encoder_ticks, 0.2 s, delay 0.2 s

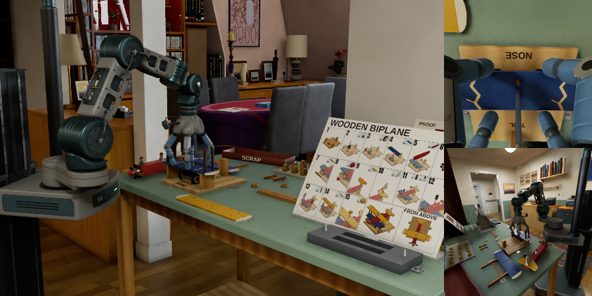R joints 40 -102 23 95 0 62 -38, 375 251 87, 0 0 -100, -18 98 0, 87, tips 0 -53 157, 53 0 157, 0 53 157, -53 0 157. Torso joints 552. Base. Camera 850 -1364 470, -21 96 -20, 98 22 0
2501,886,2307,3134,2049,2753,1612,87,0,-53,157,53,0,157,0,53,157,-53,0,157,552,0,0,2048

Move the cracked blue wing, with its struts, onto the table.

2503,883,2308,3138,2051,2747,1612,83,0,-48,157,48,0,157,0,53,157,-48,0,157,553,0,0,2048
